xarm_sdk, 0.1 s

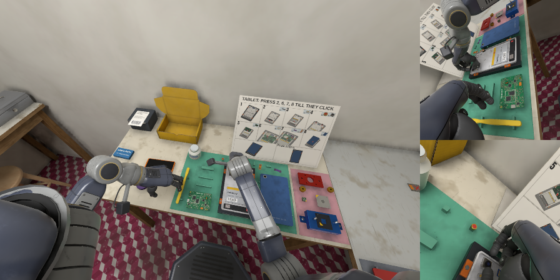R 495 -20 19, -1 0 -100, 100 0 -1, 10, tips 18 30 106, 18 65 108, 6 43 70, -10 41 61, -22 40 55. L 301 210 121, 0 -1 -100, -50 87 0, 71, tips 15 -4 124, 24 -89 126, 6 -90 125, -10 -40 66, -22 -39 59. Base. Camera 108 15 697, 62 11 -78, 18 -98 0
right.set_servo_cartesian([494.5, -20.0, 19.0, -179.7, 0.0, 89.8])
right.set_gripper_position(85)
right.move_thumb(17.9, 29.7, 105.9)
right.move_index(17.6, 65.3, 108.4)
right.move_middle(6.4, 43.3, 69.9)
right.move_ring(-10.2, 41.2, 60.9)
right.move_little(-21.9, 40.1, 55.4)
left.set_servo_cartesian([300.6, 209.7, 121.2, -179.7, -0.4, -150.3])
left.set_gripper_position(627)
left.move_thumb(14.7, -3.8, 124.3)
left.move_index(23.8, -89.4, 125.6)
left.move_middle(6.0, -90.0, 125.4)
left.move_ring(-9.9, -40.0, 65.7)
left.move_little(-21.6, -38.7, 59.5)
base.move(0.0, 0.0, 0.0)

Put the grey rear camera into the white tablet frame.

right.set_servo_cartesian([493.4, -20.0, 18.8, -179.7, 0.1, 90.0])
right.set_gripper_position(104)
right.move_thumb(17.0, 27.5, 106.6)
right.move_index(17.6, 65.3, 107.4)
right.move_middle(6.4, 43.6, 73.3)
right.move_ring(-10.2, 41.1, 63.1)
right.move_little(-21.9, 40.0, 57.4)
left.set_servo_cartesian([300.2, 209.6, 121.3, -179.7, -0.4, -150.3])
left.move_thumb(14.6, -4.1, 124.3)
left.move_index(23.8, -89.5, 125.6)
left.move_middle(6.0, -90.2, 125.4)
left.move_ring(-9.9, -40.0, 65.8)
left.move_little(-21.4, -38.8, 59.5)
base.move(-0.2, -0.1, 0.0)
